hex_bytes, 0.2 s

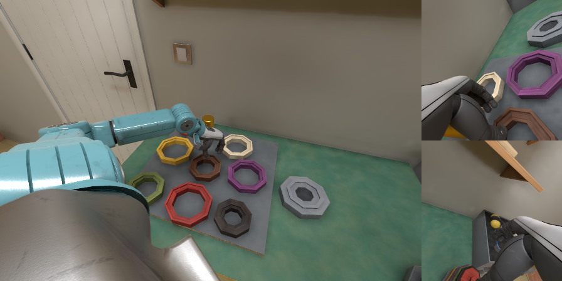R 444 98 136, 0 100 0, 80 0 60, 96, tips 15 -12 123, 21 106 124, 4 106 125. L 9 523 524, 0 100 0, -80 0 -60, 37, tips 15 -21 124, 21 -72 125, 4 -74 125. Base. Camera 618, 0 66 75, 100 0 0

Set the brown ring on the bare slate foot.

8008008008008008000008008008008008008008008008007D27738E48008008009B38018178018007E68008007FD80D800800800
